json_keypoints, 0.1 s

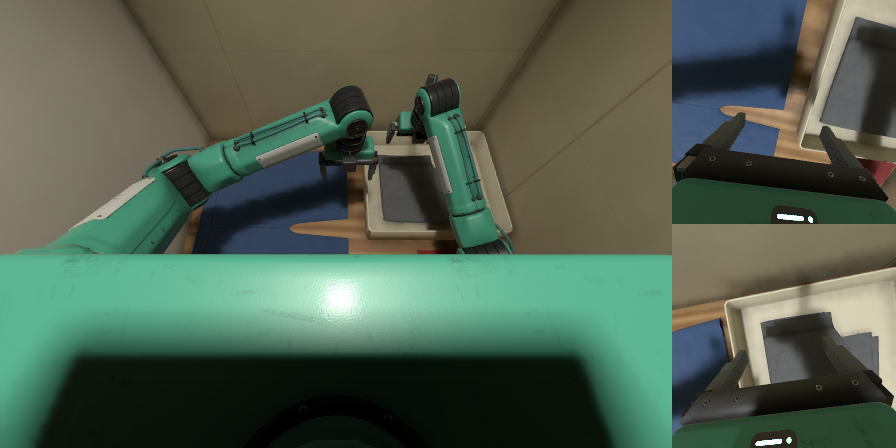R 649 -217 164, 35 0 -94, 0 -100 0, 110. L 506 -30 186, 1 -1 -100, 2 -100 1, 110. Base. Head 0 66. Camera 115 -1 748, 40 0 -91, 0 -100 0
{"right": {"points": [607.5, -216.8, 276.7, 649.0, -151.6, 164.2, 648.9, -281.6, 163.9]}, "left": {"points": [504.6, -29.6, 305.7, 506.7, -95.4, 186.2, 504.4, 34.5, 185.3]}, "base": [0.0, 0.0, 0.000], "head": [0.001, 1.151]}

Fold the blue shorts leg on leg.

{"right": {"points": [607.6, -216.8, 276.5, 649.0, -151.5, 164.1, 648.9, -281.5, 163.7]}, "left": {"points": [521.9, -23.9, 316.2, 536.2, -93.7, 199.8, 524.4, 35.6, 193.4]}, "head": [-0.002, 1.150]}
